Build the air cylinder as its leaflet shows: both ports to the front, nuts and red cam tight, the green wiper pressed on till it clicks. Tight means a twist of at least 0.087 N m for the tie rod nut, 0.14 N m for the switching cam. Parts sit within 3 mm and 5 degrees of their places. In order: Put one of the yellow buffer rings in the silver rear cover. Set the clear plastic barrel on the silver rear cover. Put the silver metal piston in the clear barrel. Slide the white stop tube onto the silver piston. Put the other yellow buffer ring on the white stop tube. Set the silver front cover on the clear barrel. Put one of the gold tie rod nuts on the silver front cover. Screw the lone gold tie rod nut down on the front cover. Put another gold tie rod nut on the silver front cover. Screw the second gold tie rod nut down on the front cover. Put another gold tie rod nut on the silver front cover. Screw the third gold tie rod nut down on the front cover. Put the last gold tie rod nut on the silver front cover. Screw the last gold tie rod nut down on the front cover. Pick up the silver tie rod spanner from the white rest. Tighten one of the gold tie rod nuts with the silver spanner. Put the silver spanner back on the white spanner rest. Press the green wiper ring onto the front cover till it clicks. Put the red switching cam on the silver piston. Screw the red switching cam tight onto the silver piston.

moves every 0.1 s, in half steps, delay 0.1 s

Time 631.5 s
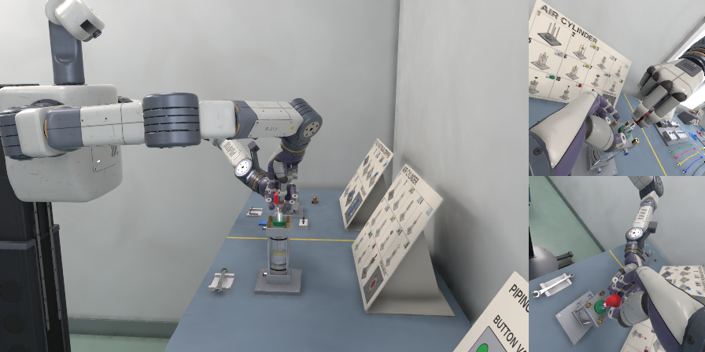C512 R507566536499600499471501596018t516529624i524562625m507562626r490543556l478542550e458513460 L508577544489531405401500511015t515474625i515432625m506457575r490460566l479461560e454533659

L496512469
L496508476
L498506482
L498504489
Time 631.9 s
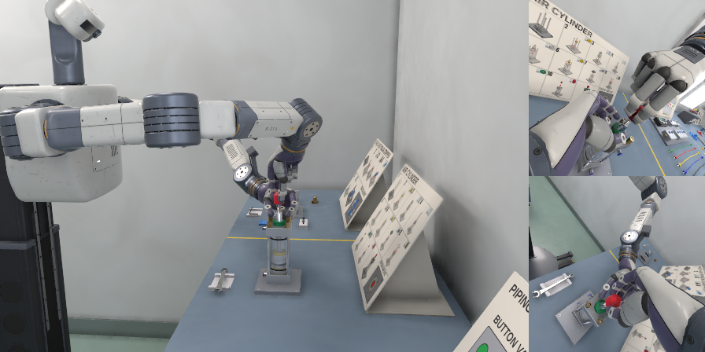C512 R507566536499600499471501596018t516529624i524562625m507562626r490543556l478542550e458513460 L507579539489531405401500511015t515474625i515432625m506457575r490460566l479461560e458532654

L499502496
L499500498
Rt500515496
hold
